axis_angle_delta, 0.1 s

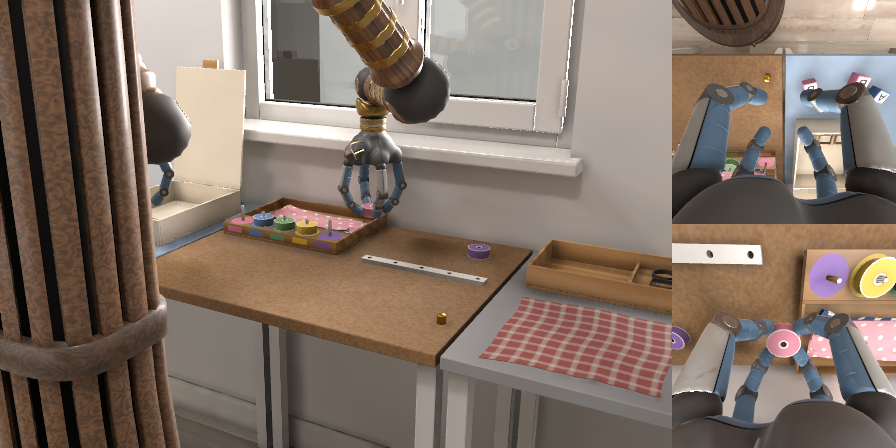R 728 -96 91, 1 0 -100, 70 71 1, 44, tips 0 -32 178, 32 0 178, 0 32 178, -32 0 178. L 359 285 150, 0 0 -100, -71 70 0, 70, tips 0 45 179, 45 0 178, 0 -45 179, -45 0 179. Base. Camera -700 -824 560, 82 48 -30, 50 -87 0

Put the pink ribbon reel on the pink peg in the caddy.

right position: -1.1 4.5 1.3; rotation: -0.31 0.93 0.21 0.3; gripper: 3.0; thumb: 0.0 1.1 -0.5; index: -1.5 0.0 -0.7; middle: 0.0 -1.6 -0.7; ring: 1.6 0.0 -0.7
left position: 0.0 0.0 0.0; rotation: -1.00 -0.05 -0.02 0.1; gripper: 7.0; thumb: 0.0 0.1 0.0; index: -0.1 0.0 0.0; middle: 0.0 0.0 0.0; ring: 0.0 0.0 0.0
base: 0.0 0.0 0.0
